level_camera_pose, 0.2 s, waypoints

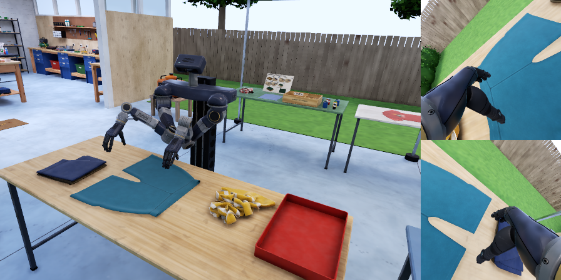R -526 648 1455, 0 100 0, -50 0 -87, 96, tips 15 -12 123, 21 106 124, 4 106 125, -13 107 122, -28 104 102. L -192 685 1358, 0 100 0, 50 0 87, 96, tips 15 12 123, 21 -106 124, 4 -106 125, -13 -107 122, -28 -104 102. Base. Camera 1627, 2 37 93, 100 -4 0
R369662614500600500450500413096t500500500i500500500m500500500r500500500l500500500 L452671589500600500550500587096t500500500i500500500m500500500r500500500l500500500 B500500500

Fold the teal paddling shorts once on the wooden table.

L452671590500600500550500587096 B514501497
